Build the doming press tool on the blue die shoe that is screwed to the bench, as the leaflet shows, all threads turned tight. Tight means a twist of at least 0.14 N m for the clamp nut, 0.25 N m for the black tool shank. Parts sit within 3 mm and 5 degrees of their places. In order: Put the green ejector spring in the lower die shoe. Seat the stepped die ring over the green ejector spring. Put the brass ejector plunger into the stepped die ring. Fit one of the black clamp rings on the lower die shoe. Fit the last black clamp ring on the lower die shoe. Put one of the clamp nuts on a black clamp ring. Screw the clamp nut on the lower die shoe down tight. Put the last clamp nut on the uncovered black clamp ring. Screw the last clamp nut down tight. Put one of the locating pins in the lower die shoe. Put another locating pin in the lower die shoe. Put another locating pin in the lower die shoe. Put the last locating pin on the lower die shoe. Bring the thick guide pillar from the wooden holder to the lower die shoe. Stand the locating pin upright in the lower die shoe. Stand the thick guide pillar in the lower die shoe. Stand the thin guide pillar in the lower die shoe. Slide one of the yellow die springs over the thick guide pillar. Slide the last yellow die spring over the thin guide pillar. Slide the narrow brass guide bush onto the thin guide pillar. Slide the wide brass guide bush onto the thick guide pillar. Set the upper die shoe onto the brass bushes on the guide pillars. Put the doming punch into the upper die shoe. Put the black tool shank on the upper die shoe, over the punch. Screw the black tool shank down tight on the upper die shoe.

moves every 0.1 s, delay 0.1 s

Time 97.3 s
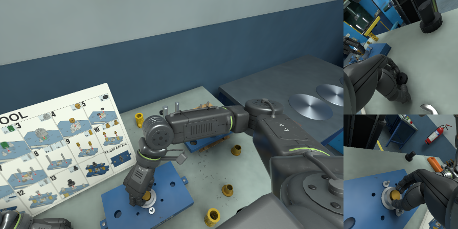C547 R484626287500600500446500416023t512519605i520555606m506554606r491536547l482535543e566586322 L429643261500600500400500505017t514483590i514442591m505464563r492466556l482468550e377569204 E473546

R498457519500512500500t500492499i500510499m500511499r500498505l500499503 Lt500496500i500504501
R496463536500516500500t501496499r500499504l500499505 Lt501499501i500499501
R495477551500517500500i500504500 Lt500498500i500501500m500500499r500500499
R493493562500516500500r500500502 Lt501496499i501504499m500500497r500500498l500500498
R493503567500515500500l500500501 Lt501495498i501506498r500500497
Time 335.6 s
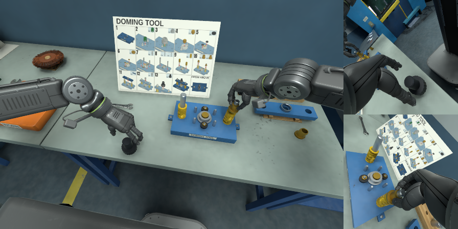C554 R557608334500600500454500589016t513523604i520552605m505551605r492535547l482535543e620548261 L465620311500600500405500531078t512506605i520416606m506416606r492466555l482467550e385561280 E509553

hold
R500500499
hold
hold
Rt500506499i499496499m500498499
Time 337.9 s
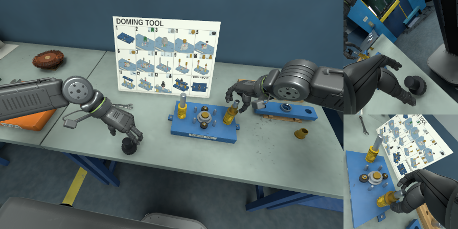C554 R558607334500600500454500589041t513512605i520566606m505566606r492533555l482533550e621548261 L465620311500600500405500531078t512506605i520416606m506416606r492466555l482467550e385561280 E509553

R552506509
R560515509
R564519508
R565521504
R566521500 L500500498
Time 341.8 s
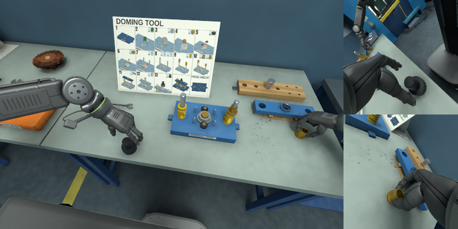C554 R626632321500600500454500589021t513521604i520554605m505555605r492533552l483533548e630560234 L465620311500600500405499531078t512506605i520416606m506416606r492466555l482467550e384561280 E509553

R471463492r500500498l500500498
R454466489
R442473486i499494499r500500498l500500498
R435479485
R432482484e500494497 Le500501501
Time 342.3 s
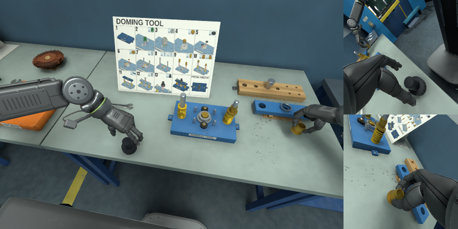C554 R611620319501600500455500589021t513521604i520554605m505555605r492533550l483533545e631556228 L465620311500600500405499531078t512506605i520416606m506416606r492466555l482467550e384561280 E509553

R431483485r499501499l500501499
R430483485
R430483488
R430483492
R430482498r500501499l500501499
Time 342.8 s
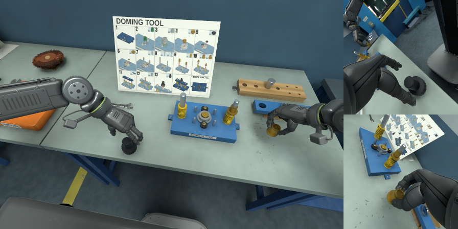C554 R584613314501600500455500589021t513521604i520554606m505555605r492534549l482534544e631554229 L465620311500600500405499531078t512506605i520416606m506416606r492466555l482467550e385561280 E509553

R431481502e489490548
R432480508
R433479514
R435478520 L500499499
R437478525
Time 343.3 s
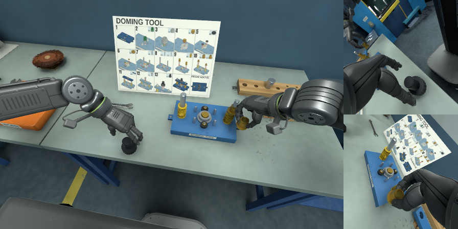C554 R557605317501600500454500589021t513521604i520554606m505555605r492535548l482535543e627551248 L465620311500600500405499531078t512506605i520416606m506416606r492466555l482467550e385561280 E509553

R439478529
R440478531e457486558
R440477532e452483554
R441477533
R442478533
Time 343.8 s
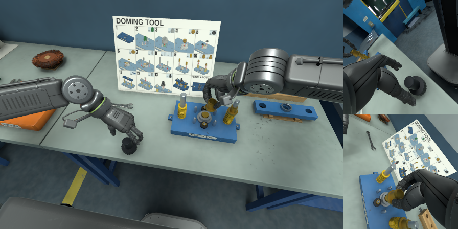C554 R532597330501600500454501589021t513521604i520554606m505555605r492535548l482535543e612545273 L466620311500600500405499531078t512506605i520416606m506416606r492466555l482467550e385561280 E509553

R446481531
R458492524r500501499
R472502516
R486507508
hold
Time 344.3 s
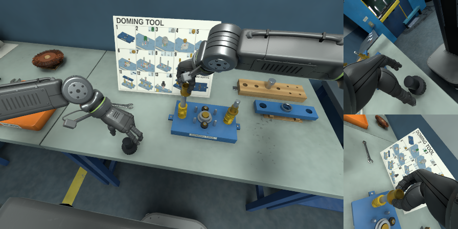C554 R514593341501600500454501589021t513521604i520554606m505555605r492536547l482535543e594542287 L466620311500600500405500531078t512506605i520416606m506416606r492466555l482467550e385561280 E509553

hold
hold
hold
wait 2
R502500499
R503500498
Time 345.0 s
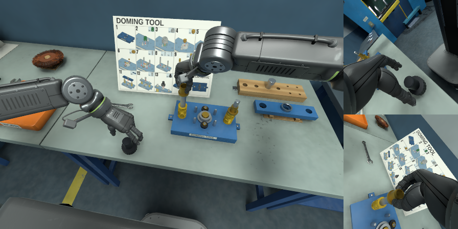C554 R513594341500600500454500589021t513521604i520554606m505555605r492536547l482535543e593543288 L466620311500600500405500531078t512506605i520416606m506416606r492466555l482467550e385561280 E509553

hold
hold
R501499499
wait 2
R500499499
R499500499
R499502499
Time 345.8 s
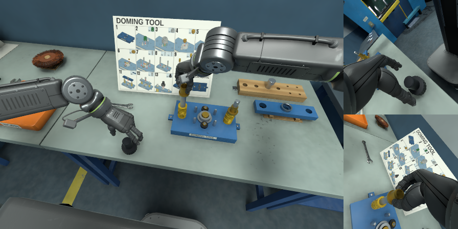C554 R514594341500600500454500589021t513521604i520554606m505555605r492536547l482535543e593543288 L466620311500600500405500531078t512506605i520416606m506416606r492466555l482467550e385561280 E509553

R500503499
R501505499
R501506499
R501511498
R501516498e500507501
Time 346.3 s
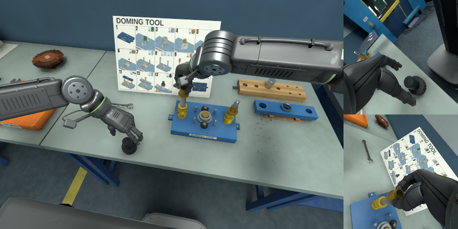C554 R514596342500600500454500589021t513521604i520554606m505555605r492536547l482535543e593544289 L466620311500600500405500531078t512506605i520416606m506416606r492466555l482467550e385561280 E509553

R501524498e499511502
R501529499e499515502
R501530499e499517502
R501526499e498516502
R501517499e499510501
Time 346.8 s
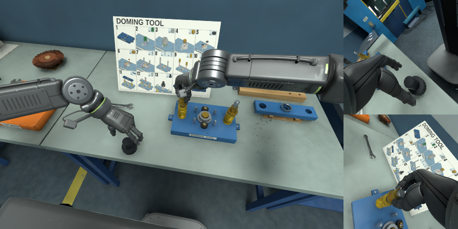C554 R514607342500600500454500589021t513521604i520554606m505555605r492536547l482535543e592550289 L466620311500600500405500531078t512506605i520416606m506416606r492466555l482467550e385561280 E509553

Re498504501
hold
hold
hold
hold
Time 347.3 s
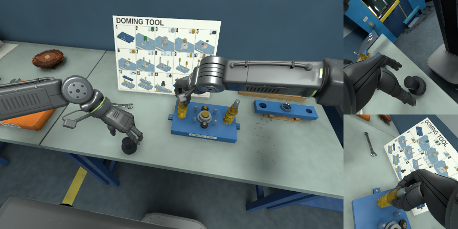C554 R514610342500600500454500589021t513521604i520554606m505555605r492536547l482535543e592551289 L466620311500600500405500531078t512506605i520416606m506416606r492466555l482467550e385561280 E509553

Rt500506499i500497499m500497499
Rt500501500i500500501m500499500
Rt500499500i500501500m500501500
Rt500499500i500502500m500502500
Rt500498500i500502500m500502500
Rt500498500i500503500m500503500
Rt500492500i500510500m500509500r500500502l500500502
Rt500488500i500514499m500514500r500499503l500499503
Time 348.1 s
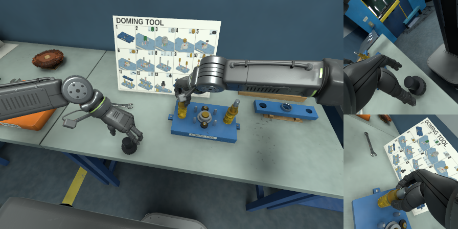C554 R514609342500600500454500589027t512518605i520557606m505558606r492536547l482535543e592551290 L466620311500600500405500531078t512506605i520416606m506416606r492466555l482467550e385561280 E509553

Rt500484500i500517499m500517500r500498506l501498503
Rt500483500i500517500m500516500l500499504
Rt500490500i500511500r500500503
Rr500500503l500500503
Rm500502499r500500502
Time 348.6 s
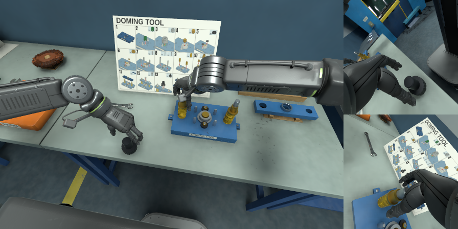C554 R514609342500600500454500589072t512496605i520581606m505580606r492534553l482533548e592551290 L466620311500600500405500531078t512506605i520416606m506416606r492466555l482467550e385561280 E509553

hold
R501493499
R501483498
R506473500500502500500
R516466504500506500500
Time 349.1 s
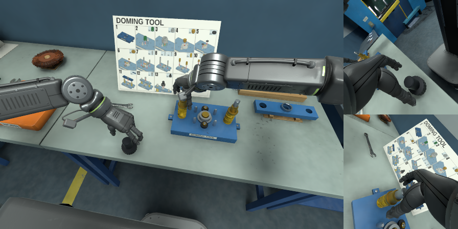C554 R514607341500600500454500589073t512497605i520582606m505582605r492534555l482533550e592550289 L466620311500600500405500531078t512506605i520416606m506416606r492466555l482467550e385561280 E509553

R532472509500510500500
R547487515500511500500
R558502518500512500500e529501481
R564513520500511500500e529506480
R566516519500512500500e527509480
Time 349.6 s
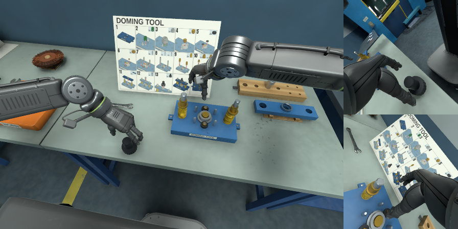C554 R529600346500600500466500594073t512497605i520582606m505582605r492534555l482533550e599547285 L466620311500600500405500531078t512506605i520416606m506416606r492466555l482467550e385561280 E509553

R566517517500512500500e525510480
R567517514500512500500e524509479
R568516511500511500500
R569515508500511500500
R569515504500511499500
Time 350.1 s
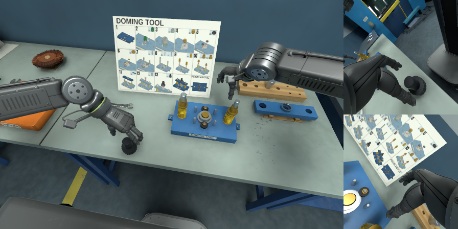C554 R555607353500600500482500598073t512497605i520582606m505582605r492534555l482533550e610550276 L466620311500600500405500531078t512506605i520416606m506416606r492466555l482467550e385561280 E509553

R570514500500512499500
R569513497500511499500e520505473
R570512494500511500500e519503473
R569511492500511500500
R570511491500511500500
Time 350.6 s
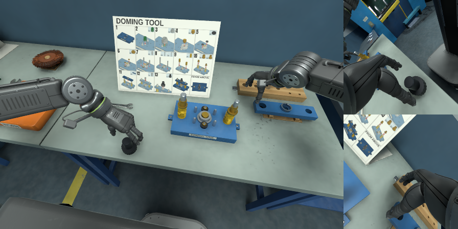C554 R583613352500600500497500600073t512497605i520582606m505582605r492534555l482533550e618553265 L466620311500600500405500531078t512506605i520416606m506416606r492466555l482467550e385561280 E509553

R569511490500511499500
R569511490500511499500
R567510490500511499500
R558513491500510500500e506504488
R541518493501508500500
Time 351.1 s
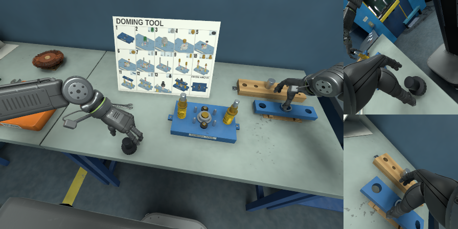C554 R611618348500600499512501599073t512497605i520582606m505582605r492534555l482533550e624555255 L466620311500600500405500531078t512506605i520416606m506416606r492466555l482467550e384561280 E509553

R524518496
R511513498500503499500
hold
hold
hold
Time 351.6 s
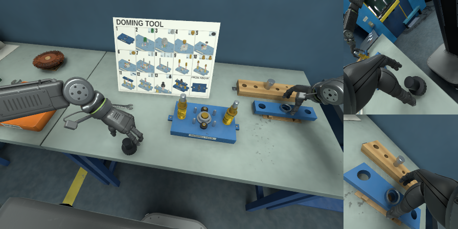C554 R619624347500600499518501598073t512497605i520582606m505582605r492534555l482533550e625558253 L465621311500600500405500531078t512506605i520416606m506416606r492466555l482467550e385561280 E509553

hold
hold
hold
R498499499
hold
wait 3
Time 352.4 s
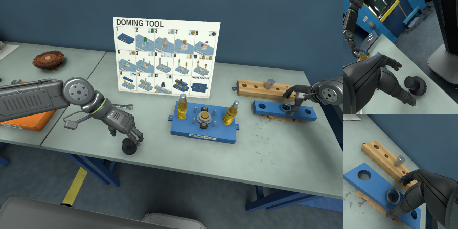C554 R619624347500600499518501598073t512497605i520582606m505582605r492534555l482533550e625558253 L466621311500600500405500531078t512506605i520416606m506416606r492466555l482467550e385561280 E509553

R500508500
R500517500
R500523500
R500522499
R500516499501500500500
hold
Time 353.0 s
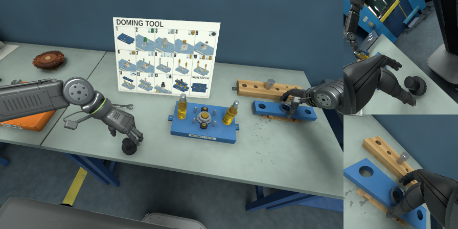C554 R619630347500600499518501598073t512497605i520582606m505582605r492534555l482533550e624560254 L466621311500600500405500531078t512506605i520416606m506416606r492466555l482467550e385561280 E509553

hold
hold
hold
Rt500504500i500495500m500494501
Rt500510500i500490500m500488501
R499499498t500510500i500489500m500488500
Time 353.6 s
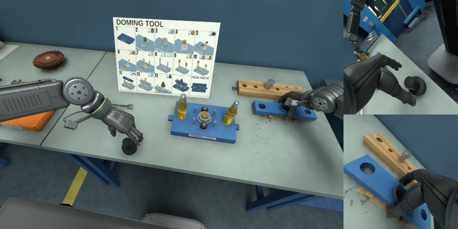C554 R619632347500600500518500598070t512497605i520580606m505581605r492534555l482533550e624561255 L466621311500600500405500531078t512506605i520416606m506416606r492466555l482467550e385561280 E509553

Rt500509499i500490499m500489499
Rt500505500i500495500m500500499
Rt501512500i499495500m500493499r500500499
Rt502528496i499489499m500486497r500500498l501500498
R500499499t503539490i498481497m500479494r500500497
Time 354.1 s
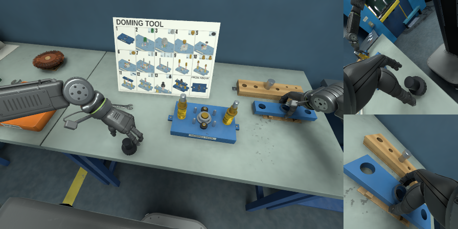C554 R619632347500600500518500598052t512507605i520571605m505571605r492534555l482533550e624561254 L465621311500600500405500531078t512506605i520416606m506416606r492466555l482467550e385561280 E509553

hold
Rt503540488i498478496m499477493r500500498l500500498
Rr500500498
Rr500500498l500500498
hold
Ri499479497m500478494r500500498l500501498
hold
R500498499
R499493499r500501499l500501499
R499485499
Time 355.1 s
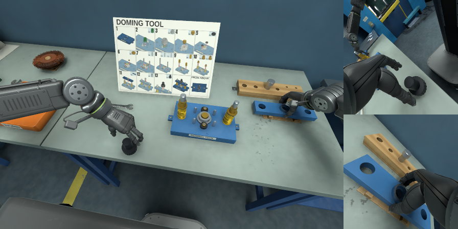C554 R619633347500600500518500598050t513508605i521570606m506570605r492534549l482534544e624561255 L466621311500600500405500531078t512506605i520416606m506416606r492466555l482467550e385561280 E509553

R493473500
R482461501r499501499l500501499
R466456503e500482504
R451460505
R441467507
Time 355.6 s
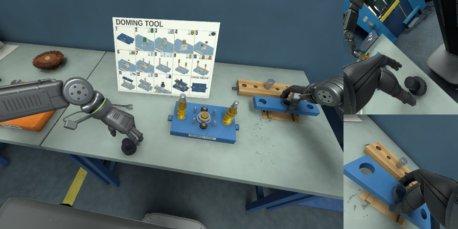C554 R614623348500600500518500598050t512508605i521570606m506570605r491535547l482535543e624558253 L465621311500600500405499531078t512506605i520416606m506416606r492466555l482467550e384561280 E509553

R435472507t504538489i498481496r500501499
R434475508
R433476507t504537490i498482497m499479494
R434476506e478489533
R434475504e477489532
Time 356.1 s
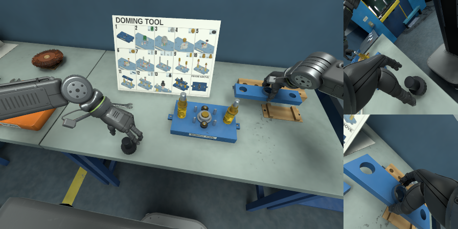C554 R590611351500600500518500598050t513507605i521569605m506569605r491536547l482536543e620552262 L465619311500600500405499531078t512506605i520416606m506416606r492466555l482467550e384561279 E509553

R434474501e475488532
R435473498e474487530
R436472492e474485527
R438471486e475485524
R441469478t502539489i498481497e477477519
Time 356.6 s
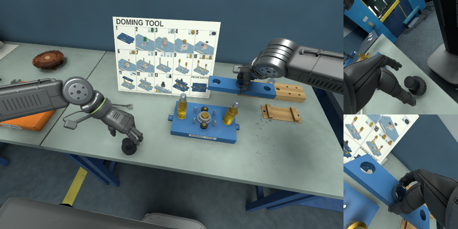C554 R564603353500600500518500598050t514507605i520569605m506569605r491536547l482536543e611548274 L465620311500600500405500531078t512506605i520416606m506416606r492466555l482467550e385561279 E509553

R445467471e476464515
R450472465e475456511
R454480462e473453508
R463494467e474461507
R477509478e480476506
